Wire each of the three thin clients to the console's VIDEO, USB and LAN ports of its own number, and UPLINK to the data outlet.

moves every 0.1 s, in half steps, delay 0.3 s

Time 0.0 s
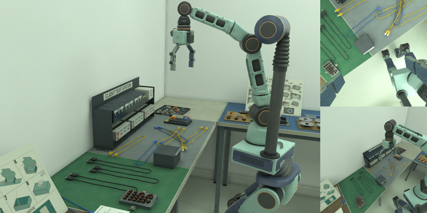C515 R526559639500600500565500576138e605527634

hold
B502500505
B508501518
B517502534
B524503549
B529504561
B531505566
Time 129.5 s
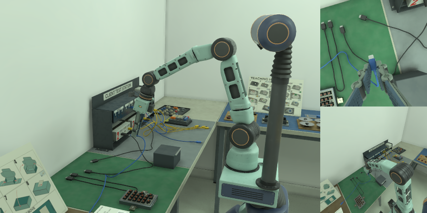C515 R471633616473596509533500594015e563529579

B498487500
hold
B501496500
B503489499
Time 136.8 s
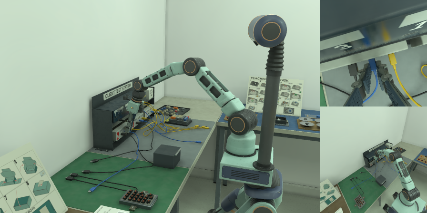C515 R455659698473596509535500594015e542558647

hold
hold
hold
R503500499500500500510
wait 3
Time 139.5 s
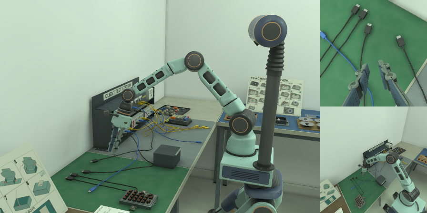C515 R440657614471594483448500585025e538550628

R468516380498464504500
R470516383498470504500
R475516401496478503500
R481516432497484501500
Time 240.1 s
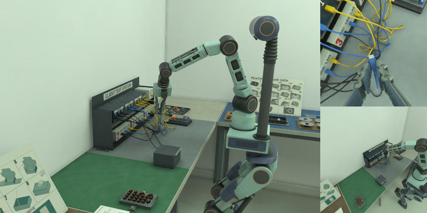C515 R495631706485592535591499542015e586533673

R412496509500436500500
R415502512500444500500
R421506513499452502500
R438510511498468504500
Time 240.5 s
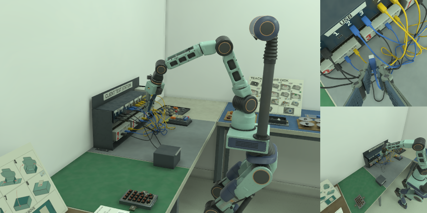C515 R480629707471592526566500575015e582534678

R460510508499482502500
R480506503
hold
hold
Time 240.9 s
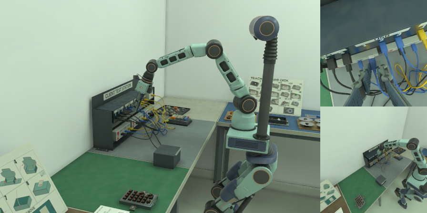C515 R463631710464592515537500593015e571540685

hold
hold
hold
R497500501
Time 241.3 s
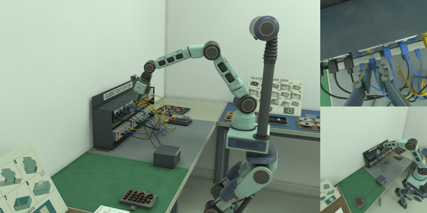C515 R461631710464592513534500594015e569541686

R493500501501498503500
R490500502501496503500
R490500502
R490500502
R490500502
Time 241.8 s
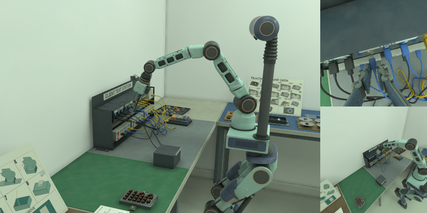C515 R460631711463592514533500594015e569541686

R489500503
R487500504
R484500505
R481500506
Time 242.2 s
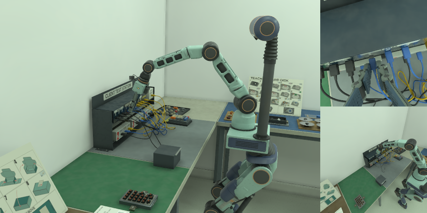C515 R458631711463592513532500595015e567542686

R478500507
R476500508
R472500510
R469498511
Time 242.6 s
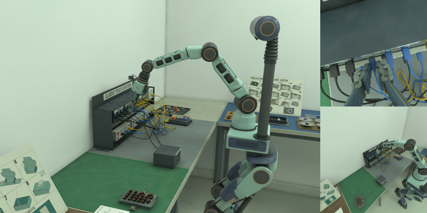C515 R458631711464593513533499595015e566543687

R469500511
R469500511
hold
hold
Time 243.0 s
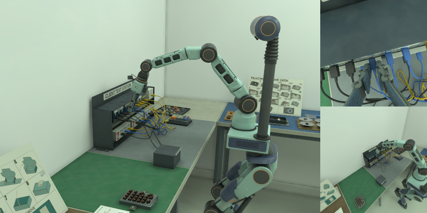C515 R457631712466593512532499595015e564545687

R491500504
R503502499
R505502498
hold
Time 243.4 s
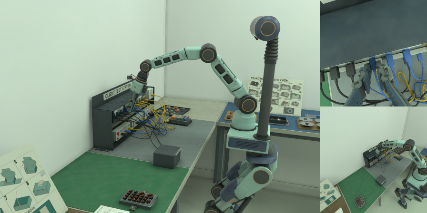C515 R456631712465593513533499595015e564545687

hold
R504500500499500497510
R504500500498500499509
hold
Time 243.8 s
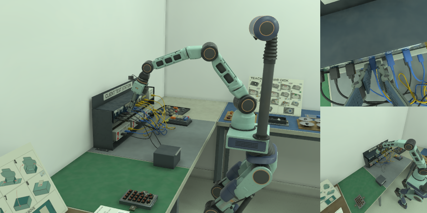C515 R457631712462592513533500595015e567543687

hold
R500498500
R506490497
R516476495
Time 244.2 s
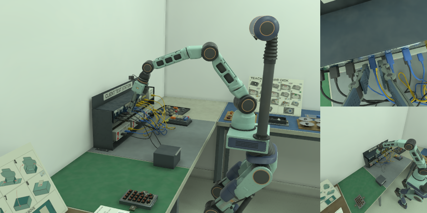C515 R457631712462592513533500595024e567543687

R535458489
R555442481501500498536
R573442472
R586450468
